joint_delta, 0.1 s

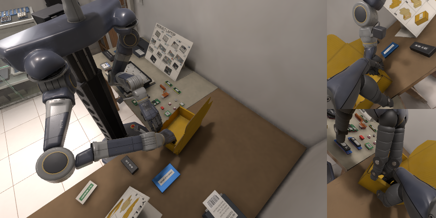R joints 41 74 -111 88 101 -38 -45, 452 -63 41, 1 1 -100, 17 99 1, 5, tips 16 40 121, 21 59 124, 4 60 123, -13 60 121, -28 61 109. L joints 50 -25 -85 121 -25 -71 -4, 350 -43 106, 12 -6 -99, -89 44 -13, 90, tips 15 6 124, 21 -100 126, 4 -99 125, -13 -100 122, -28 -99 105. Torso joints 603. Base. Camera 648 -389 805, -32 53 -78, 87 50 -2

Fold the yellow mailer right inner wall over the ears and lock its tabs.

R499496494500498502503495t506519492i500490496m500495498r500497499l500500500 L498501503504503497498499t500500500m500499500r500500500l500500500 B500500500
